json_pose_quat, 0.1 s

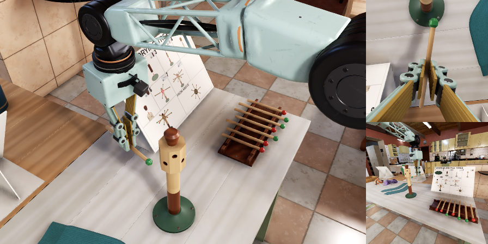R 1111 -81 202, 0 0 -100, 26 97 0, 8. Camera 653 400 856, 38 -63 -67, -86 -51 0
{"arm": {"position": [1.111, -0.081, 0.202], "rotation": [0.000, -0.129, -0.992, 0.002], "gripper": 0.008}}

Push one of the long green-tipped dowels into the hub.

{"arm": {"position": [1.091, -0.041, 0.218], "rotation": [-0.001, -0.278, -0.961, -0.004], "gripper": 0.000}}
